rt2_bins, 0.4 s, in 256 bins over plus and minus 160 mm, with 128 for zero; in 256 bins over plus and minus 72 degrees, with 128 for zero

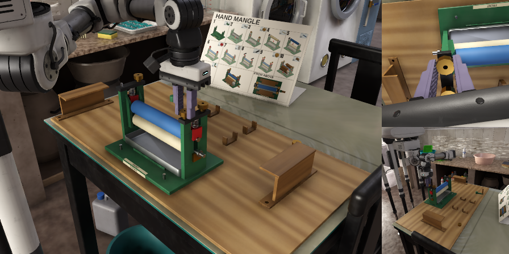R 521 -151 217, 0 0 -100, -15 99 0, 24. Base. Camera 5 -724 609, 59 64 -49, 73 -68 0

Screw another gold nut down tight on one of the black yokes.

0 128 127 129 128 128 101 255 128 128 128
